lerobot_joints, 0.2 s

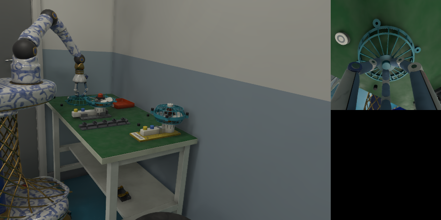R joints -37 52 -26 103 37 34 88, 505 135 60, 0 0 -100, -18 -98 0, 25, tips 0 -22 147, 17 10 146, -16 10 147. Torso joints 570. Base. Camera -667 -1376 509, 81 53 -27, 57 -82 9
{"j1.pos": -36.6, "j2.pos": 51.9, "j3.pos": -25.8, "j4.pos": 102.5, "j5.pos": 37.4, "j6.pos": 34.5, "j7.pos": 88.0, "grip.pos": 17, "thumb_x.pos": 0.0, "thumb_y.pos": -22.0, "thumb_z.pos": 147.3, "index_x.pos": 17.2, "index_y.pos": 10.0, "index_z.pos": 146.4, "middle_x.pos": -16.4, "middle_y.pos": 9.5, "middle_z.pos": 146.6, "t1.pos": 570.0, "forward.pos": 0.0, "left.pos": 0.0, "turn_left.pos": 0.0}

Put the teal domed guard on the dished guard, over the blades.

{"j1.pos": -36.5, "j2.pos": 52.1, "j3.pos": -25.8, "j4.pos": 102.5, "j5.pos": 37.3, "j6.pos": 34.4, "j7.pos": 88.1, "grip.pos": 14, "thumb_x.pos": 0.0, "thumb_y.pos": -23.1, "thumb_z.pos": 146.1, "index_x.pos": 13.2, "index_y.pos": 8.0, "index_z.pos": 146.5, "middle_x.pos": -12.5, "middle_y.pos": 6.6, "middle_z.pos": 146.6, "t1.pos": 569.9, "forward.pos": 0.1, "left.pos": 0.0, "turn_left.pos": 0.0}
